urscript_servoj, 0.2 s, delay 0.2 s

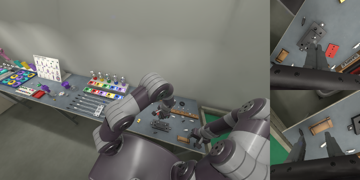R joints 23 27 30 117 3 7 -16, 326 -301 130, 0 1 -100, 18 98 1, 50. L joints -36 31 22 98 0 30 -18, 375 -39 180, -1 1 -100, 81 59 0, 5. Torso joints 797. Base. Camera 14 28 869, 60 26 -76, 39 -92 0
servoj([0.4022, 0.4664, 0.5267, 2.0361, 0.0604, 0.1160, -0.2851]) # right
rq_move(118) # right
servoj([-0.6269, 0.5405, 0.3827, 1.7112, -0.0066, 0.5237, -0.3117]) # left
rq_move(243) # left
set_torso([0.797])
set_base([0.000, 0.000, 0.0000])

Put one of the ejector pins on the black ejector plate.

servoj([0.4024, 0.4661, 0.5269, 2.0355, 0.0649, 0.1175, -0.2898]) # right
servoj([-0.6538, 0.7155, 0.4164, 1.5901, 0.0137, 0.4226, -0.2856]) # left
rq_move(254) # left
